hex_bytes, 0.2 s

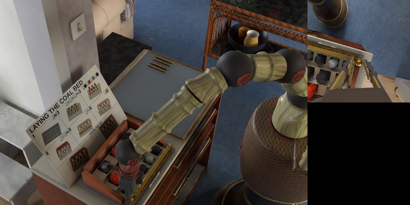R -72 1282 715, 0 100 0, -20 0 -98, 33. Base. Camera 1369, 1 73 68, 100 -1 0

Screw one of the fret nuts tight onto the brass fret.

7FA8057FA803805541C02800800800
